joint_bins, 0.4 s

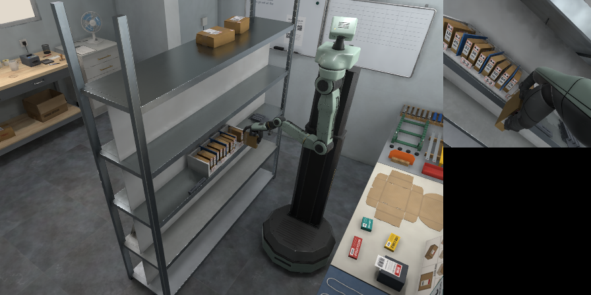R joints 101 -13 114 15 -51 -20, 57 -455 121, 0 -25 -97, 8 -96 25, 66, tips 18 10 151, 27 50 77, 4 139 148, -13 45 71. Torso joints 827. Base. Camera 1804 431 1440, -68 -45 -58, -56 83 1

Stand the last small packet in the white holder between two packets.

125 159 104 121 115 136 114 128 128 128 128 128 128 128 128 128 128 128 128 128 128 128 128
